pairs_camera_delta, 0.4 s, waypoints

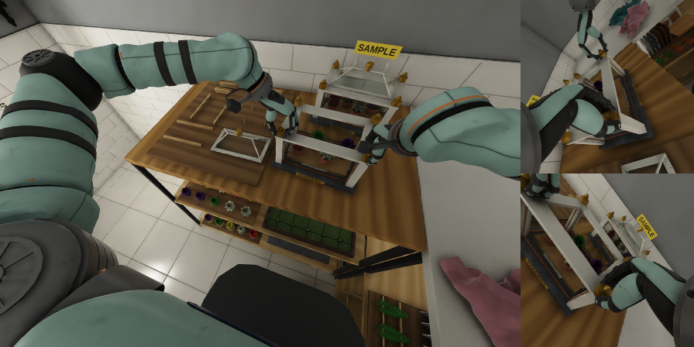R 254 -40 422, 6 55 83, 24 -82 53, 17, tips 10 24 104, 17 54 105, 4 53 104. L 54 -113 484, 5 55 84, -99 -5 9, 17, tips 14 -25 104, 20 -54 105, 5 -56 105. Base. Head 20 47. Camera 493, -6 -55 -83

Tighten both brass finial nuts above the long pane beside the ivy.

R: position x=-2 y=-1 z=+1 rotation rx=+1.0 ry=+10.9 rz=+15.5 grip=-13 thumb thumb_x=+1 thumb_y=+0 thumb_z=+0 index index_x=+0 index_y=-1 index_z=+0 middle middle_x=+0 middle_y=-1 middle_z=+0 | L: position x=+0 y=-1 z=+1 rotation rx=+0.7 ry=+11.3 rz=+15.4 grip=-15 thumb thumb_x=+0 thumb_y=-1 thumb_z=+0 index index_x=+0 index_y=+1 index_z=+0 middle middle_x=+0 middle_y=+1 middle_z=+0 | base forward=+0 left=+0 turn_left=+0.0 | head pan=-0.1 tilt=+0.0
